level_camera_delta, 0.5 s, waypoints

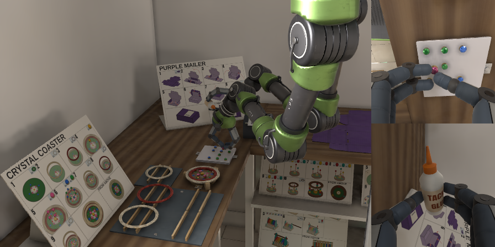R 75 613 1726, -98 21 1, -21 -98 -5, 26, tips 0 -22 145, 12 21 146, -12 22 146. L 110 717 1505, 0 100 0, -89 0 45, 0, tips 0 9 129, 12 -10 131, -12 -6 130. Base. Camera 1546, -2 38 93, 100 5 0

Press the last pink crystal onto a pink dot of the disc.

R500500500500500500485t500508498i500495499m500492498 L448500395499500500500t500497498i500505498m500500500
